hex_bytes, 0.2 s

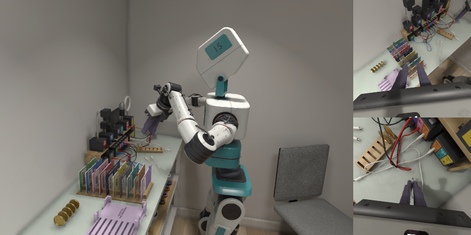R -158 705 1847, -23 96 -16, -58 0 81, 9. L -117 398 1088, -43 82 38, 67 0 75, 30. Base. Camera 767, 2 29 96, 100 -5 0

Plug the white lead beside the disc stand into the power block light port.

88587D7FC7828A199FFFE800800800800800800C3D800800800
